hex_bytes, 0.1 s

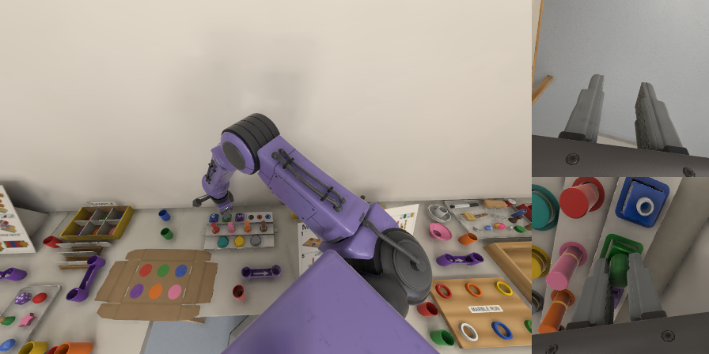R -176 684 401, 0 100 0, -53 0 84, 19. L -557 605 -240, 0 100 0, 21 0 -98, 33. Base. Head -38 48. Camera 765, 0 74 67, 100 0 0

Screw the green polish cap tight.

80C800801801800888E16800800800800800800A6B800800800800800
